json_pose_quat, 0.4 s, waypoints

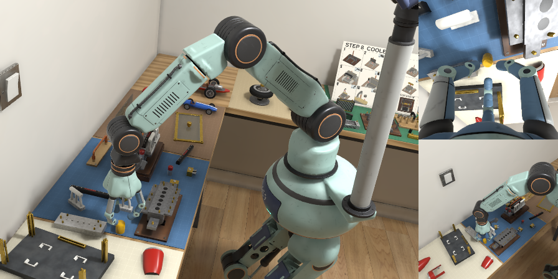R 533 106 64, 1 0 -100, -39 92 -1, 34, tips 0 -26 147, 22 12 146, -22 12 146. Base. Camera 589 962 851, -25 -81 -52, -97 21 14
{"arm": {"position": [0.533, 0.106, 0.064], "rotation": [0.006, -0.198, 0.980, -0.002], "gripper": 0.034, "thumb": [0.000, -0.026, 0.147], "index": [0.022, 0.012, 0.146], "middle": [-0.022, 0.012, 0.146]}, "base": [0.000, 0.000, 0.000]}

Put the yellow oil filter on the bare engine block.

{"arm": {"position": [0.533, 0.103, 0.032], "gripper": 0.035, "index": [0.022, 0.013, 0.146], "middle": [-0.022, 0.013, 0.146]}}
